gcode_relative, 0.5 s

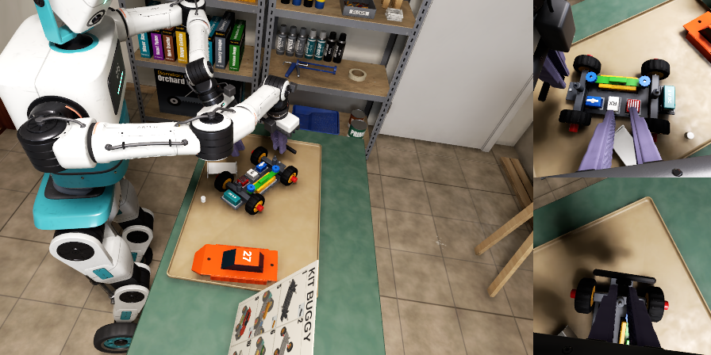R 589 36 111, 19 16 -97, 64 -77 -1, 15. L 447 3 137, 40 -29 -87, -58 -81 0, 22. Base. Camera 334 -836 901, 17 67 -72, 98 -15 9

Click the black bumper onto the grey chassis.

T1 G91 G1 X1.3 Y2.7 Z-40.7 A0.1 B0.0 C0.6 S0.0
T2 G91 G1 X0.0 Y-0.9 Z-1.1
